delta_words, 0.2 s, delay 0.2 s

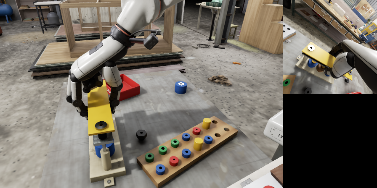R -119 301 421, 0 100 0, -97 0 -23, 38, tips 21 35 177, 34 94 178, 8 94 178, -14 59 80, -31 59 72. Base. Camera 1284, 0 52 86, 100 1 0

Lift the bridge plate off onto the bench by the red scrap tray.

R up 24 ccw 1 close 15t503533490i498482495m499486495r499502499l501500500 B500500500
